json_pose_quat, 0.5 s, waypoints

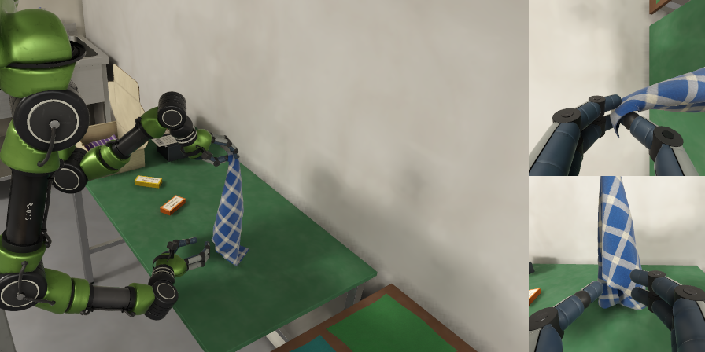R 451 -105 160, 95 32 0, 32 -95 0, 30, tips 0 -24 145, 12 23 146, -12 23 146. L 587 -47 398, 89 -18 -42, -40 12 -91, 0, tips 0 3 145, 12 -4 147, -12 -2 146. Base. Camera -82 -1055 1071, 53 67 -52, 81 -57 9
{"right": {"position": [0.451, -0.105, 0.160], "rotation": [0.118, -0.697, -0.115, -0.698], "gripper": 0.030, "thumb": [0.000, -0.024, 0.145], "index": [0.012, 0.023, 0.146], "middle": [-0.012, 0.023, 0.146]}, "left": {"position": [0.587, -0.047, 0.398], "rotation": [0.349, -0.520, 0.662, -0.412], "gripper": 0.000, "thumb": [0.000, 0.003, 0.145], "index": [0.012, -0.004, 0.147], "middle": [-0.012, -0.002, 0.146]}, "base": [0.000, 0.000, 0.000]}

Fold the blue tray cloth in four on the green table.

{"right": {"position": [0.452, -0.105, 0.160], "gripper": 0.031, "middle": [-0.012, 0.024, 0.147]}, "left": {"position": [0.586, -0.046, 0.399], "rotation": [0.336, -0.544, 0.638, -0.428], "thumb": [0.000, -0.025, 0.126], "index": [0.012, 0.020, 0.134], "middle": [-0.012, 0.021, 0.133]}}
